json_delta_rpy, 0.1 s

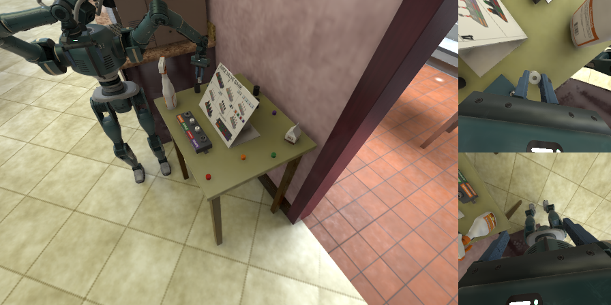R 288 16 381, 0 0 -100, 0 -100 0, 110. L 190 551 133, 26 -23 -94, -67 -74 -1, 22. Base. Camera 1412 316 907, -59 21 -78, 33 94 1

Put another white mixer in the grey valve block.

{"left": {"position": {"x": 15.3, "y": -19.3, "z": 2.0}, "grip": 0.17}}
